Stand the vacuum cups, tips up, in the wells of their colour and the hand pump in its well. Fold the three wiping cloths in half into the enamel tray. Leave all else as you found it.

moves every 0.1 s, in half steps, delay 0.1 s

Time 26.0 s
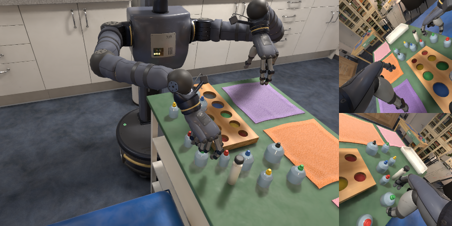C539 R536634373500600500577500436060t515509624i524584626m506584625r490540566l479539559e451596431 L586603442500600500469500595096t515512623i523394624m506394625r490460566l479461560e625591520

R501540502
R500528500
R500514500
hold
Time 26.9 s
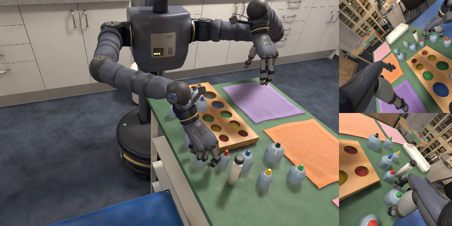C539 R536642374500600500577500436054t515512624i524582626m506581625r490540566l479539559e449601431 L586603442500600500469500595096t515512623i523394624m506394625r490460566l479461560e625591520

Rt500504500i500495500m500495500
Rt500504500i500494500m500495500
Rt500504500i500494500m500495500
Rt500504500i500494500m500495500
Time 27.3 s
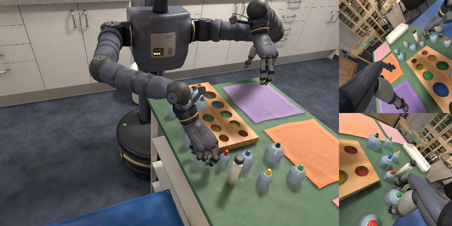C539 R536642374500600500577500436044t515517624i524576626m506575625r490540566l479539559e449601431 L586603442500600500469500595096t515512623i523394624m506394625r490460566l479461560e625591520

Rt500499500i500493500m500499500
Ri500493500
Rt500506499i499497499m500497499r500500499
Rt501514498i499497498m500495498r500500497l500500498
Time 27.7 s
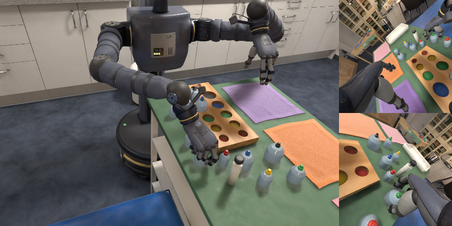C539 R536642374500600500577500436040t515516625i524569626m506573626r490540566l479539559e449601431 L586603442500600500469500595096t515512623i523394624m506394625r490460566l479461560e625591520

Rt501512499i499498499m500496499l501500497
Rt501511498i499496499m500496499r500500497
Rt501511498i499494499m500495499r500500497l501501498
Rr500500497l500500498
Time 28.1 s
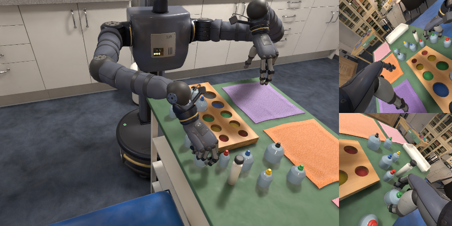C539 R536642374500600500577500436038t515519624i524571626m506572625r490540563l479539557e449601431 L586603442500600500469500595096t515512623i523394624m506394625r490460566l479461560e625591520

Rr500500497l500500498
R500498500t501511498m500494498r500500497l500500498
R500488500t501512498l500501498
R500476500r500501497l500501498
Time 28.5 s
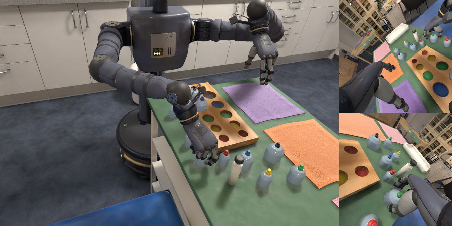C539 R536642374500600500577500436038t515519624i524571626m506572625r490540560l479540554e450601431 L586603442500600500469500595096t515512623i523394624m506394625r490460566l479461560e625591520

R500460500l500501498
R501446502e508466501
R501436502t501513498i499493498m500494498r500501499l500501499
R502436509
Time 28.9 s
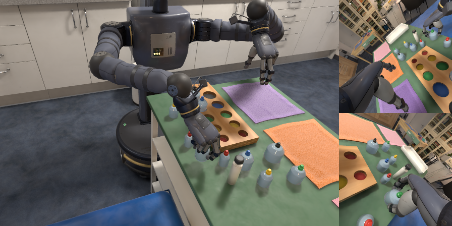C539 R536634374500600500577500436038t515519624i524571626m506572625r490541557l478541552e450597431 L586603442500600500469500595096t515512623i523394624m506394625r490460566l479461560e625591520

R511452530501496502500r500502499
R519470554501492502500t501514498
R525484567500492500500m500493499
R526496571500492500500t501515497
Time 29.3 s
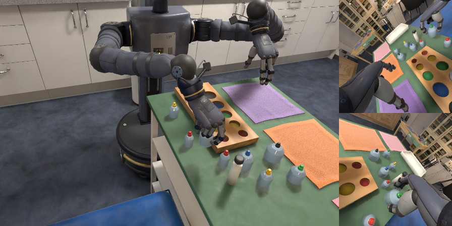C539 R539623380500600500579500438037t515519624i524570625m506571625r490543556l478542551e451591432 L586603442500600500469500595096t515512623i523394624m506394625r490460566l479461560e625591520

R525500574500490500500m500493498e488490501
R524500575500490500500
R519498576500490500500
R515500577500488500500
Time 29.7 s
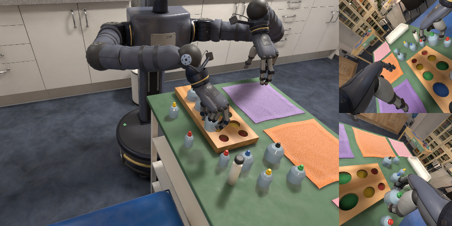C539 R544623396500600499583500444037t515519624i524570625m506571625r490543556l478542551e448590432 L586603442500600500469500595096t515512623i523394624m506394625r490460566l479461560e625591520

R509500577502486499500
R505502578503486500500
R503508569501488502500
R503516556500490500500e494500499
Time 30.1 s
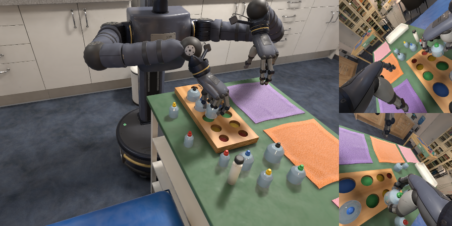C539 R547623414500600500588500452037t515519624i524570625m506571625r490543556l478542551e446590432 L586603442500600500469500595096t515512623i523394624m506394625r490460566l479461560e625591520

R502530532
R499540511
R500538503
R500528500
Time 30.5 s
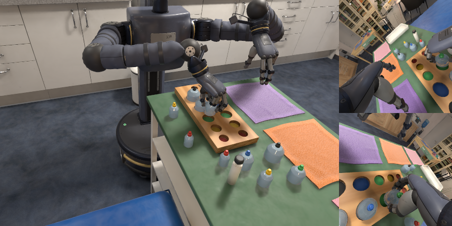C539 R547629422500600499590500456037t515519624i524570625m506571625r490543556l478542551e445592431 L586603442500600500469500595096t515512623i523394624m506394625r490460566l479461560e626591520

hold
R500504500
R500500500
hold
R500500500
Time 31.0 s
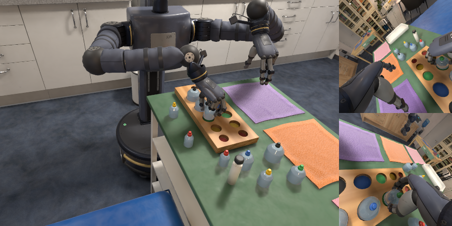C539 R547633421500600500590500456037t515519624i524570625m506571625r490543556l478542551e445594431 L586603442500600500469500595096t515512623i523394624m506394625r490460566l479461560e626591520

R500506500
R500512500
R500516500
R500518500
R500516500
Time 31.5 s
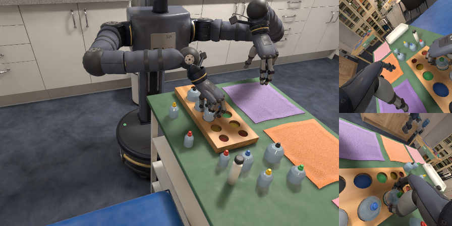C539 R547635421500600500590500456037t515519624i524570625m506571625r490543556l478542551e445595431 L586603442500600500469500595096t515512623i523394624m506394625r490460566l479461560e626591520

R500514500
R498508501
hold
R500500500
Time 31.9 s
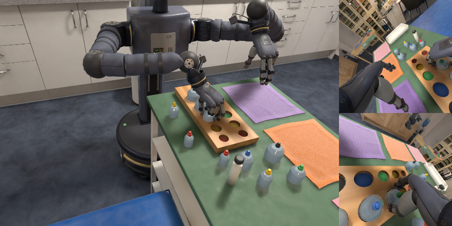C539 R547638421500600500590500456037t515519624i524570625m506571625r490543556l478542551e445597431 L586603442500600500469500595096t515512623i523394624m506394625r490460566l479461560e626591520

hold
Rt500511498i500495499m500494498
Rt500504500i500498500m500498500
Rt500499500i500501500m500501500
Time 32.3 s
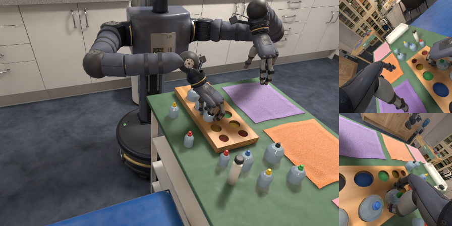C539 R547638421500600500590500456038t515519624i524570625m506571625r490543556l478542551e445597431 L586603442500600500469500595096t515512623i523394624m506394625r490460566l479461560e626591520

Rt500498500i500502500m500502500
Rt500497500i500504500m500503500
Rt500496500i500504500m500504500
Rt500494500i500509500m500508500r500500503l501498502
Rt500497500r500499504l501497503
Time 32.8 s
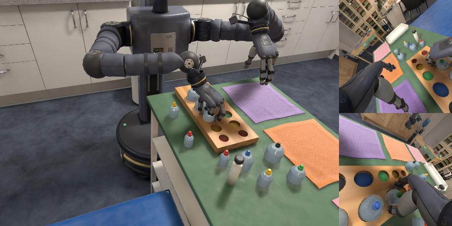C539 R547638421500600500590500456047t515514624i524575625m506576625r490543556l478542551e445597431 L586603442500600500469500595096t515512623i523394624m506394625r490460566l479461560e626591520

Rr500498507l500499504
Rr500499504l500499503
Rr499501503
Rr500500502l500500502
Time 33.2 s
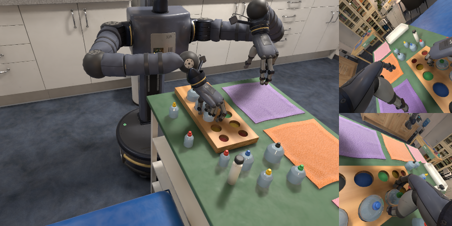C539 R547638421500600500590500456055t515512624i524582625m506582625r490542563l478539556e445597431 L586603442500600500469500595096t515512623i523394624m506394625r490460566l479461560e626591520

Rr500500502
Rl501500502
Rr500499501l501500502
R500498500r500499501
R500488500r500499501l500500502
R500476500l500500501
R498462501
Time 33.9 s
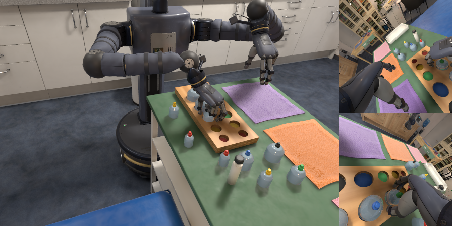C539 R547637421500600500590500456055t515512624i524582625m506582625r490540565l479539559e445597431 L586603442500600500469500595096t515512623i523394624m506394625r490460566l479461560e626591520

R498452501e502472503
R494444502e501464504
R484446505
R459468512500502500500
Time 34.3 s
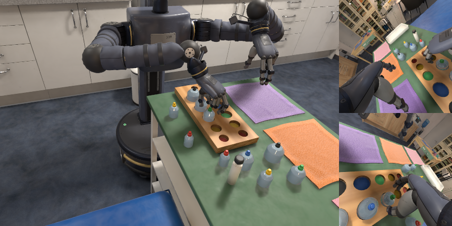C539 R547627422500600500590500456055t515512624i524582625m506582625r490540566l479539559e445591432 L586603442500600500469500595096t515512623i523394624m506394625r490460566l479461560e625591520

R435494518500504500500
R425506521501504502500
R425508521501504502500
R426510522500504500500
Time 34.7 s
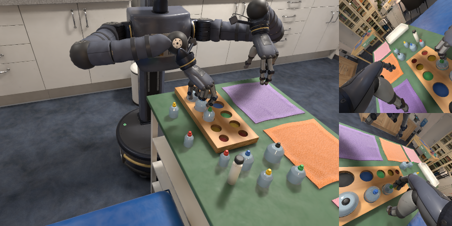C539 R534624425500600500589500454055t515512624i524582625m506582625r490540566l479539559e433590432 L586603442500600500469500595096t515512623i523394624m506394625r490460566l479461560e625591520

R426512522500504500500e426504515
R434516519501504502500e434502516
R444520516501504502500
R467534510
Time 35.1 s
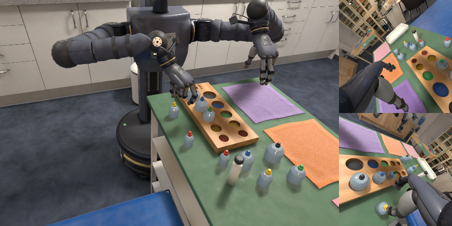C539 R518627430500600499587500451055t515512624i524582625m506582625r490540566l479539559e417591435 L586603442500600500469500595096t515512623i523394624m506394625r490460566l479461560e625591520

R488546504
R498550501
R500548500
R500538500
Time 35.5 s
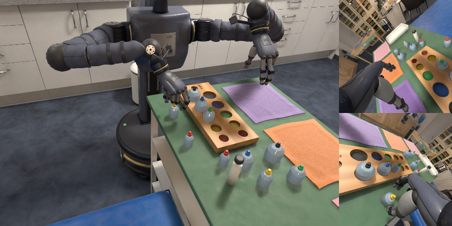C539 R514636431500600500587500450055t515512624i524582625m506582625r490540566l479539559e413596436 L586603442500600500469500595096t515512623i523394624m506394625r490460566l479461560e625591520

R500528500
R500516500
hold
hold
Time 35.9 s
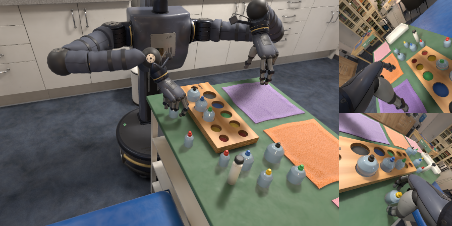C539 R514642431500600500587500450055t515512624i524582625m506582625r490540566l479539559e413599436 L586603442500600500469500595096t515512623i523394624m506394625r490460566l479461560e625591520

Rt500504500i500496500m500496500
Rt500505500i500495500m500495500
Rt500505500i500495500m500495500
Rt500504500i500495500m500495500
Rt500504500i500495500m500495500
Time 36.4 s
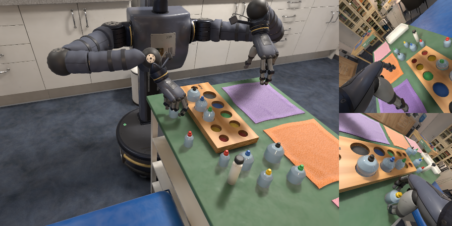C539 R514642431500600500587500450045t515517624i524577625m506576625r490540566l479539559e412599436 L586603442500600500469500595096t515512623i523394624m506394625r490460566l479461560e625591520

Rt500504500i500495500m500495500
Rt500504500i500495500m500495500
Rt500504500i500495500m500495500
Rt500504500i500495500m500495500
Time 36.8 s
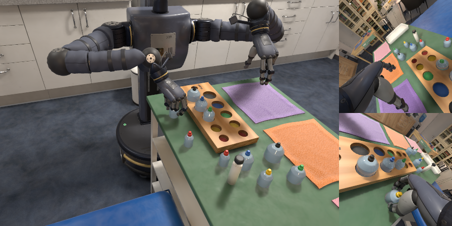C539 R514642431500600500587500450035t515521625i524570625m506570625r490540566l479539559e413599436 L586603442500600500469500595096t515512623i523394624m506394625r490460566l479461560e625591520

Rt500501500i499500500m500499500
Rt501506499i499498499m500498499
Rt501512497i499496498m500496498r500500497l500500497
Rt501516496i499493498m500493497l501500497
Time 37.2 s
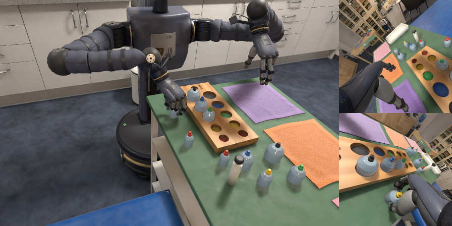C539 R514642431500600500587500450033t515521625i524569625m506569625r490540566l479539559e413599436 L586603442500600500469500595096t515512623i523394624m506394625r490460566l479461560e625591520

Rt501514497r500500497
Ri499492499r500500497l501501498
Rm500493498l501500498
Rr500500497l500500498
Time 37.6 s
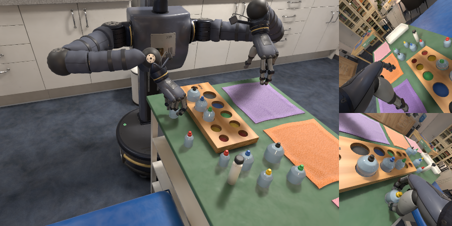C539 R514642431500600500587500450031t515523624i524569625m506569625r490540561l479540556e413599436 L586603442500600500469500595096t515512623i523394624m506394625r490460566l479461560e625591520

R498498501t501514497r500500497l500500498
R498488501
R500476500r500501498l500501498
R500460500
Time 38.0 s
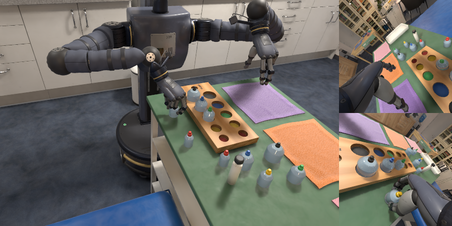C539 R514640431500600500587500450031t515523624i524568625m506569625r491540559l479540553e412599436 L586603442500600500469500595096t515512623i523394624m506394625r490460566l479461560e625591520

R500448500e501470502
R502438499r499501499l500501499e504464502
R505436493e510470500
R519452475e522476496
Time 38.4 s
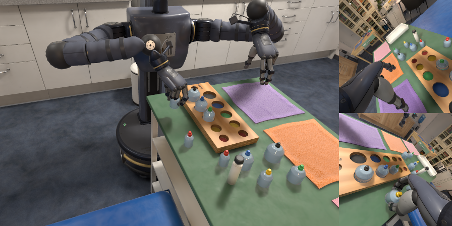C539 R514628431500600500587500450031t515523624i524568625m506569625r490541557l478541552e413593437 L586603442500600500469500595096t515512623i523394624m506394625r490460566l479461560e625591520

R533470454500498500500t500514497r500501499l500501499
R543486441500496500500
R547496437
R550502440500496500500
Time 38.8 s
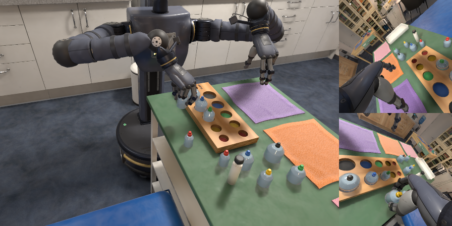C539 R522623421499600500588500452031t514523624i524568625m506569625r490542556l478542551e420590435 L586603442500600500469500595096t515512623i523394624m506394625r490460566l479461560e625591520

R552502444
R561500455499496498500
R569498468499496498500
R576500483499496498500e574492498
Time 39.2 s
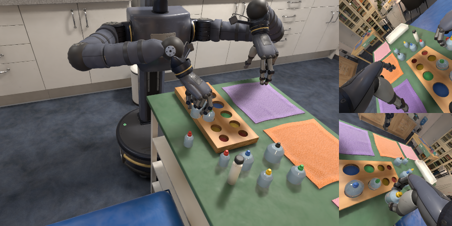C539 R534623409500600500589501455031t514523624i524568625m506569625r490542556l478542551e433591432 L586603442500600500469500595096t515512623i523394624m506394625r490460566l479461560e625591520

R576502493499496498500
R567506498499496498500
R554516501
R531530501500498500500t502514497r500501500
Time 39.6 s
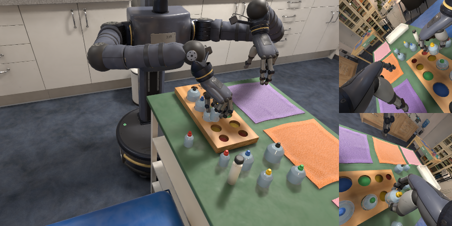C539 R550624408500600500590500457031t514523624i524568625m506569625r490542556l478542551e449591432 L586603442500600500469500595096t515512623i523394624m506394625r490460566l479461560e625591520

R511542501
R502538499
R499526498
R498512501
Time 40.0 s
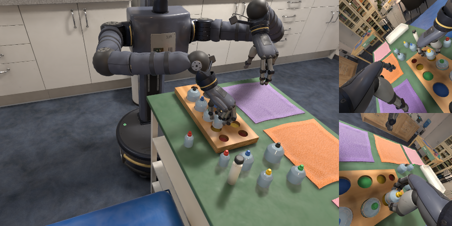C539 R553632407500600501591501458031t515523624i524568625m506569625r490543556l478542551e453595432 L586603442500600500469500595096t515512623i523394624m506394625r490460566l479461560e625591520

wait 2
R500500500
hold
R498506501
R497512500
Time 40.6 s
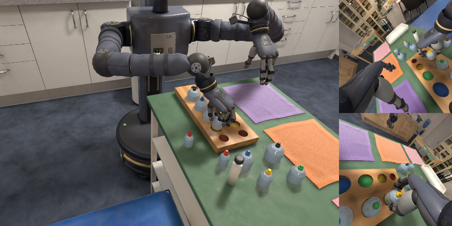C539 R553633408500600500591500458031t515523624i524568625m506569625r490543556l478542551e453596432 L586603442500600500469500595096t515512623i523394624m506394625r490460566l479461560e625591520

R497516500
R500518500
R500518500e497504500
R500514500e497502500
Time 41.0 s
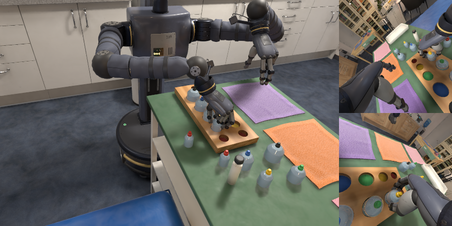C539 R553636408500600500591500458031t515523624i524568625m506569625r490543556l478542551e452598432 L586603442500600500469500595096t515512623i523394624m506394625r490460566l479461560e625591520

R500506500e500500500
hold
hold
hold
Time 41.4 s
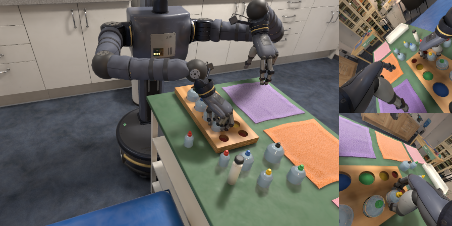C539 R553638408500600500591500458031t515523624i524568625m506569625r490543556l478542551e452598432 L586603442500600500469500595096t515512623i523394624m506394625r490460566l479461560e625592520

Rt502510498i500495498m500495498
Rt501503500i500498500m500498500
Rt500499500i500501500m500501500
Rt499498500i499502500m500502500
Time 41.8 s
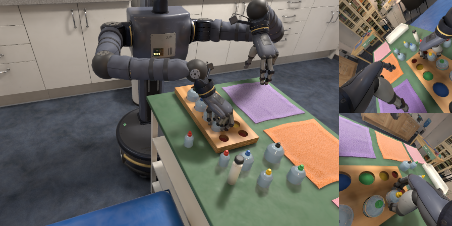C539 R553638407500600500591500458033t515521624i524569625m506569625r490543556l478542551e452598432 L586603442500600500469500595096t515512623i523394624m506394625r490460566l479461560e625591520

Rt499497500i500504500m500504500
Rt500496500i500504500m500504500
Rt500494500i500509500m500508500r500498503l500498503
Ri500507500r500497504l500499503
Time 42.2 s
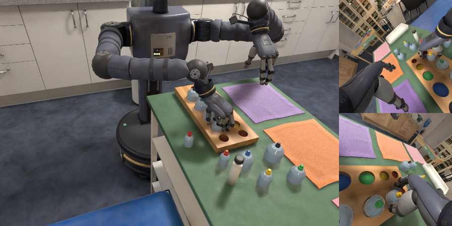C539 R553638407500600500591500458041t515518624i524573625m506574625r490543556l478542551e452598432 L586603442500600500469500595096t515512623i523394624m506394625r490460566l479461560e625591520

Rr500500505l501498505
Rr500499504l500499503
Rr500500502
Rr500500502l500500502
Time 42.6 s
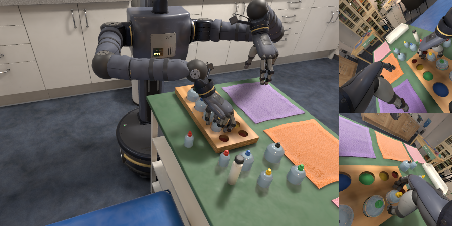C539 R553638408500600500591500458050t514514624i524579625m506579625r490541562l478540556e452598432 L586603442500600500469500595096t515512623i523394624m506394625r490460566l479461560e625591520

Rr500500502
Rr500499503
Rr500500502l501500502
Rr500500502
R498490501
R498480501l500499501
R500466500
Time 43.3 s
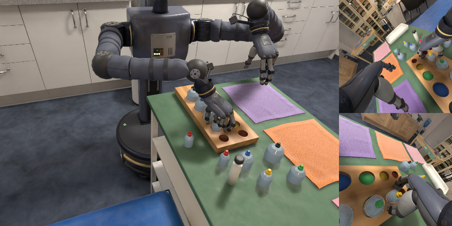C539 R553637408500600500591500458051t514514624i524579625m506579625r490540566l479540559e452597432 L586603442500600500469500595096t515512623i523394624m506394625r490460566l479461560e625591520

R500454500
R499444498
R492444496t501501500
R471466482500504500500
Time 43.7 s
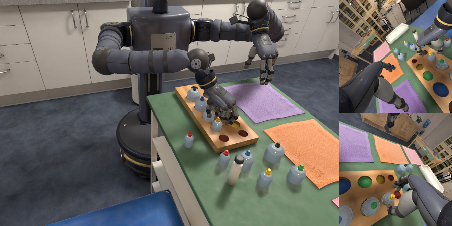C539 R552628407500600500591500458051t514514624i524579625m506579625r490540566l479539560e453593432 L586603442500600500469500595096t515512623i523394624m506394625r490460566l479461560e625591520

R450488468500506500500t500502500i500499500m500499500e455492497
R438504463500506500500t500501500
R436510461500506500500t500501500
R438512463500506500500
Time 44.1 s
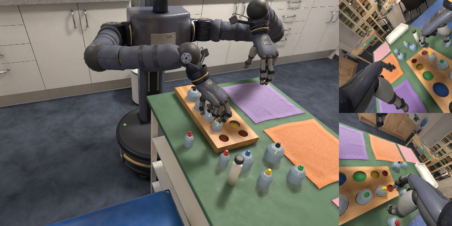C539 R543624402500600500589500455049t515515624i524579625m506579625r490540566l479539560e445591432 L586603442500600500469500595096t515512623i523394624m506394625r490460566l479461560e625591520

R440512463500506500500
R448518470500506500500
R459526477
R479538486
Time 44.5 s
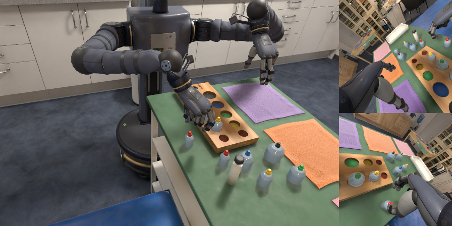C539 R530627394500600500587500451048t515515624i524578625m506578625r490540566l479539560e435595431 L586603442500600500469500595096t515512623i523394624m506394625r490460566l479461560e625591520

R493544495e490514500
R500548500
R500544500
R498536501
